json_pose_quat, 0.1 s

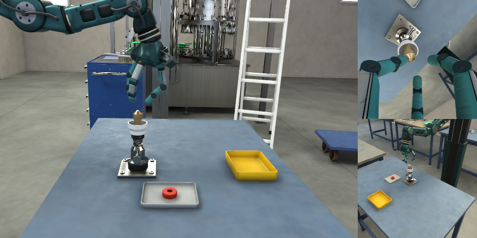R 646 -90 230, -27 -2 -96, -96 -8 27, 44, tips 0 -30 153, 26 15 152, -26 15 152. Base. Camera 636 -930 416, 14 95 -28, 99 -14 3
{"arm": {"position": [0.646, -0.090, 0.230], "rotation": [0.101, 0.729, -0.670, -0.094], "gripper": 0.044, "thumb": [0.000, -0.030, 0.153], "index": [0.026, 0.015, 0.152], "middle": [-0.026, 0.015, 0.152]}, "base": [0.000, 0.000, 0.000]}

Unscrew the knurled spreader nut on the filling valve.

{"arm": {"position": [0.647, -0.087, 0.226], "rotation": [0.100, 0.731, -0.669, -0.091], "index": [0.027, 0.015, 0.153], "middle": [-0.027, 0.015, 0.153]}}
